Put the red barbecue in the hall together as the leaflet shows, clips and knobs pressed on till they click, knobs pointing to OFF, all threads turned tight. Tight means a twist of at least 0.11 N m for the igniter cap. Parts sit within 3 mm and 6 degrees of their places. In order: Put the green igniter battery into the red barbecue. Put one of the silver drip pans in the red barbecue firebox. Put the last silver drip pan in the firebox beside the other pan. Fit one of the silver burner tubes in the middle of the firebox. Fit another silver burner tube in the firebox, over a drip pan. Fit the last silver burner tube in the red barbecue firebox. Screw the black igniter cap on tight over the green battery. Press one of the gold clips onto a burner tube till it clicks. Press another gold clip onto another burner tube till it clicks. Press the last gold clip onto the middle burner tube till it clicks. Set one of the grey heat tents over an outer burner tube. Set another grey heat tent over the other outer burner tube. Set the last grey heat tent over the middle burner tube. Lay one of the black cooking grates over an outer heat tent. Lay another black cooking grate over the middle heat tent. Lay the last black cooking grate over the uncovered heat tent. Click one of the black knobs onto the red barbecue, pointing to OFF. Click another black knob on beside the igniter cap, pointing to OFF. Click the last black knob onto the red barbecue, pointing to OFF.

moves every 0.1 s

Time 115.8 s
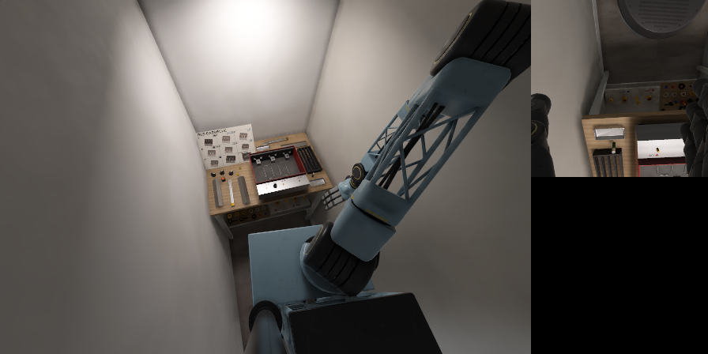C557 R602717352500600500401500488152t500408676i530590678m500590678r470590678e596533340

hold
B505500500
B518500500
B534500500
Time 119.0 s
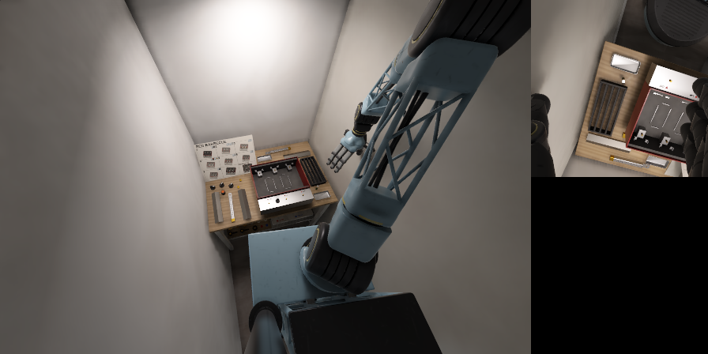C557 R605682400505600495413501451152t500407676i530590678m500590678r470590678e576522337

R478467533501490506500e487494496
R479471528502492506500t500501500e490494496
R482476522502494505500e493495497
R487483515501495504500e495497497
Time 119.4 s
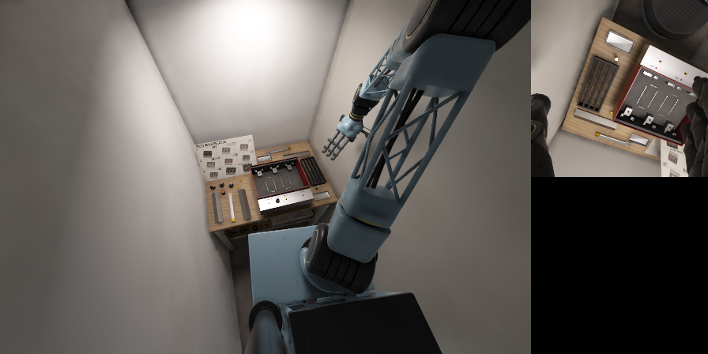C557 R597670411498600497419496441152t500408676i530590678m500590678r470590678e571520336

R492490509e497499498
R497496503500499501500e499500499
Re500499499
R500500500
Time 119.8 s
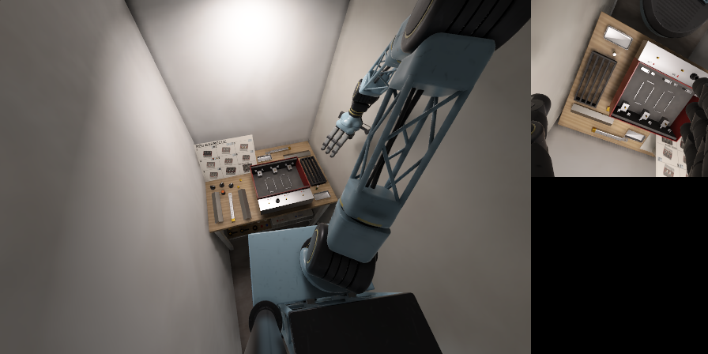C557 R595668412497600497420495440152t500408676i530590678m500590678r470590678e570519336

R500500500
Rt500502499i500501499m500501499r500501499
Rt500497498i500496501m500496501r500496501
Rt500516506i500484505m500484505r500484505
Rt500524508i500484505m500484505r500484505
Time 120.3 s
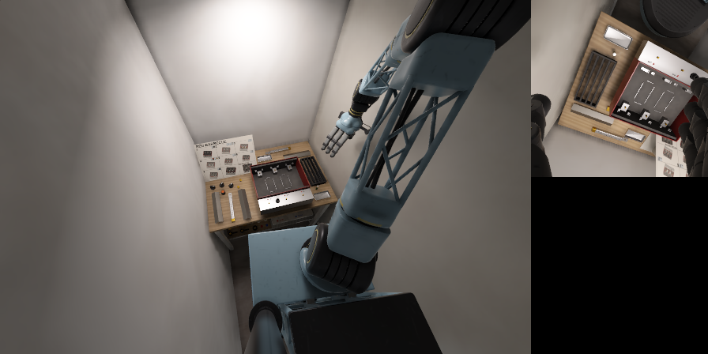C557 R595668412497600497420495440152t500410676i530585680m500585680r470585680e570519336

Rt500524508i500484504m500484504r500484504
Rt500524506i500484503m500484503r500484503
Rt500519504i500484503m500484503r500484503
Rt500514502i500484502m500484502r500484502
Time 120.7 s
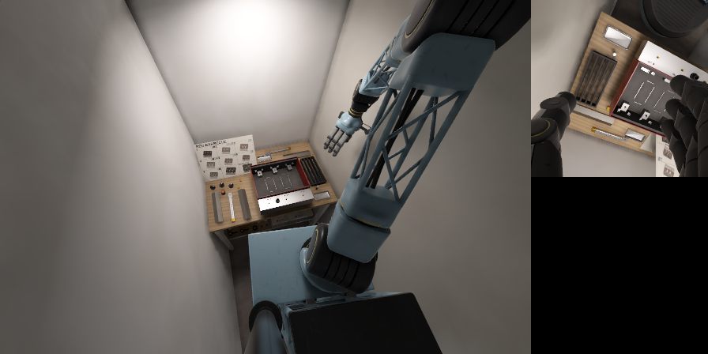C557 R595668412497600497420495440103t500438685i530564685m500564685r470564685e570519336

Rt500509500i500484501m500484501r500484501
Rt500507500i500484501m500484501r500484501
Rt500507499i500484500m500484500r500484500
Rt500509499i500486499m500486499r500486499
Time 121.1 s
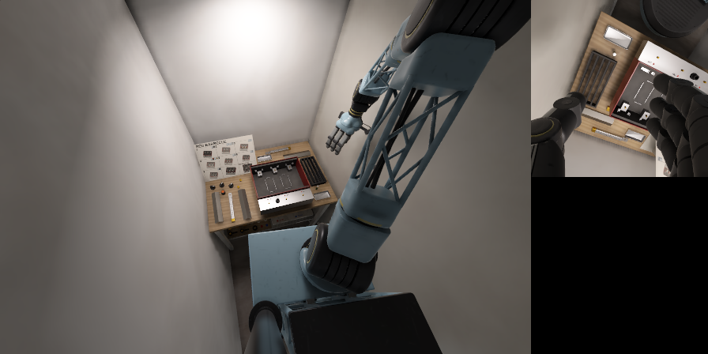C558 R595668412497600497420495440074t500448685i530545686m500545686r470545686e570519336

Rt500509499i500490499m500490499r500490499
Rt500510498i500493498m500493498r500493498
R500501500t500509497i500494498m500494498r500494498
R500504500t500509497i500495498m500495498r500495498e500504500
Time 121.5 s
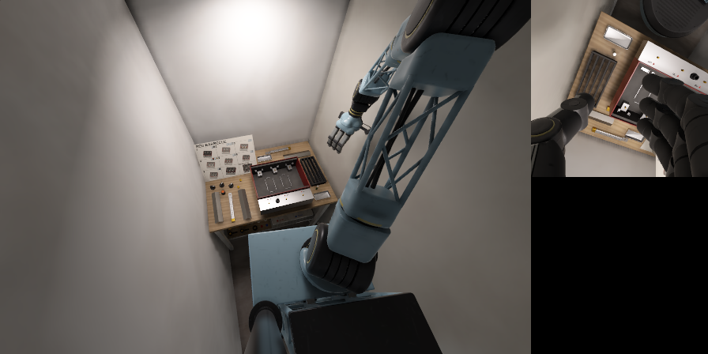C557 R595668412497600497420495440051t500459683i530533684m500533684r470533684e571519336

R500508500t500509497i500495498m500495498r500495498e500508499
R500512500t500509496i500495498m500495498r500495498e500512499
R500514500t500509496i500495498m500495498r500495498e500514499
R500517500t500508496i500496498m500496498r500496498e500518499
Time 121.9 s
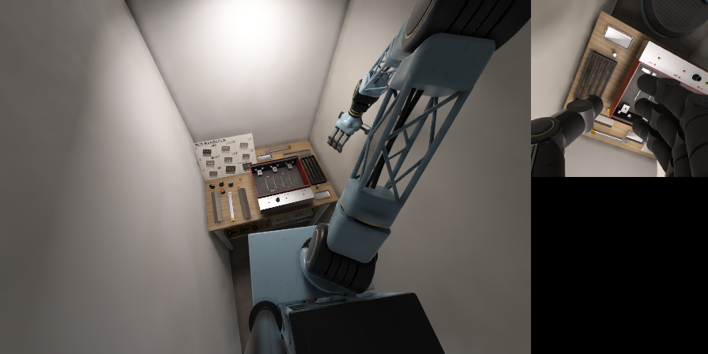C557 R595669412497600497420495440034t500470679i530528681m500528681r470528681e571519336

R500521500i500496498m500496498r500496498e500521499
R500524500t500503498i500496497m500496497r500496497e500523500
R500527500e501524502
R500527500i500499499m500499499r500499499e501524502
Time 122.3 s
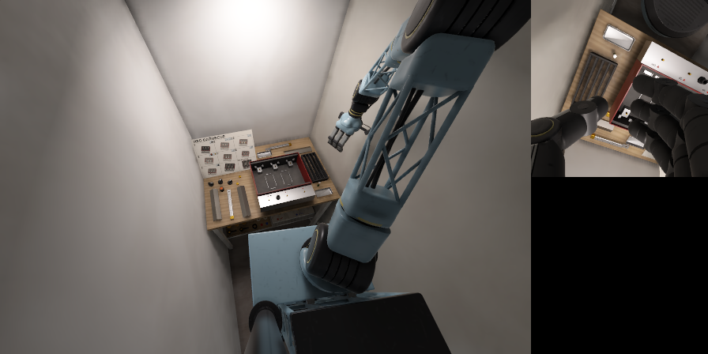C557 R595669412497600497420495440024t500475676i530522678m500522678r470522678e571520336

R500525500e500523501
R499523500e500522500
R499522499e500522500
R500522499e500522500
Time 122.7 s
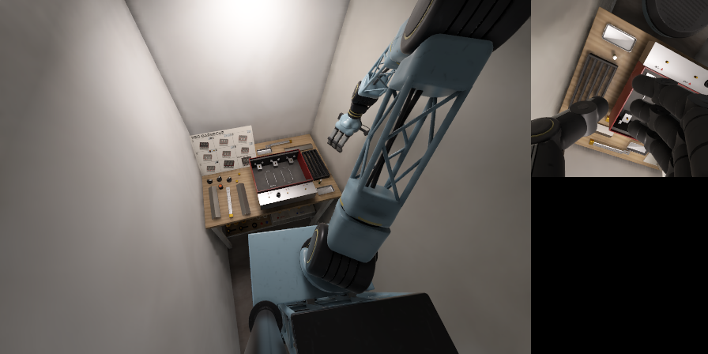C557 R595670412497600497420495440024t500475676i530522678m500522678r470522678e571520337

R500520500e499521499
R500521500e500521499
R500522500e500522500
R500522500e500522500
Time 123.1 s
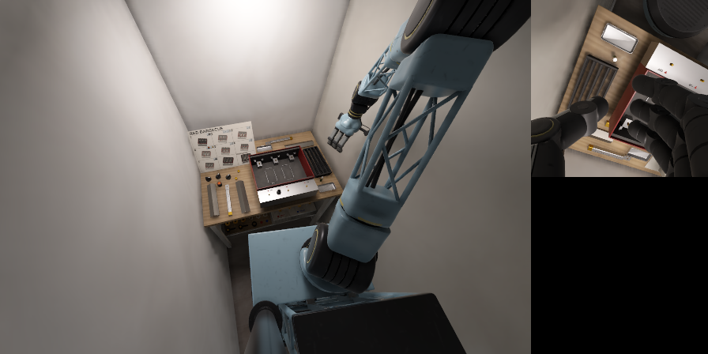C557 R595670412497600497420495440024t500475676i530522678m500522678r470522678e571520336

R500522500e500522500
R500522500e500522500
R500521500e500522500
R500520500e500521499
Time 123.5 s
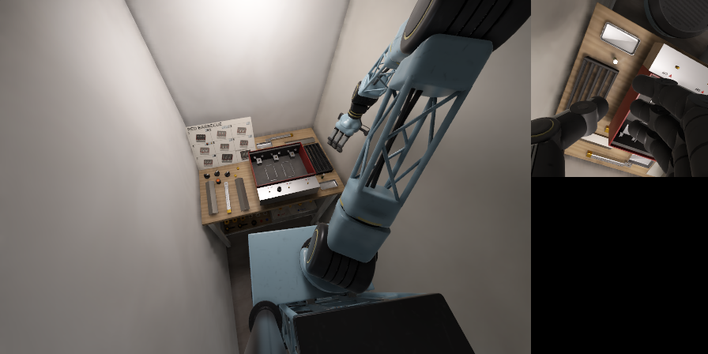C557 R595670412497600497420495440024t500475676i530522678m500522678r470522678e571520336

R500522500e500522500
R500523500e500522500
R500522500e500522500
R500520500e500521499
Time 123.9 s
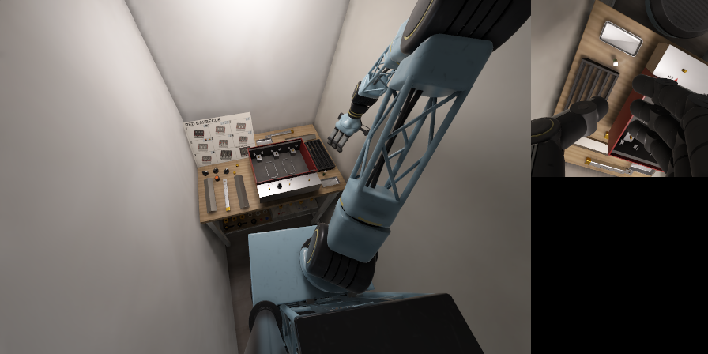C558 R595670412497600497420495440024t500475676i530522678m500522678r470522678e571520336

R500522499e500522500
R500522500e500522500
R500522500e500522500
R500521500e500522500
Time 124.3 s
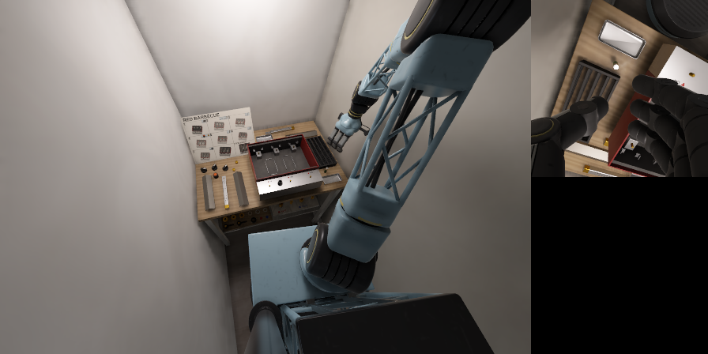C558 R595670412497600497420495440024t500475676i530522678m500522678r470522678e571520336

R500521500e499521499
R500522500e500522500
R500522500e500522500
R500523500e500522500
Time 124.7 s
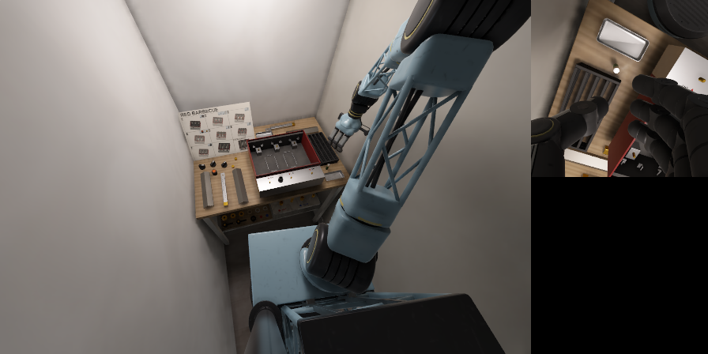C558 R595670412497600497420495440024t500475676i530522678m500522678r470522678e571520336

R500522500e500522500
R500521500e500521499
R500520500e500521499
R500521500e500521500
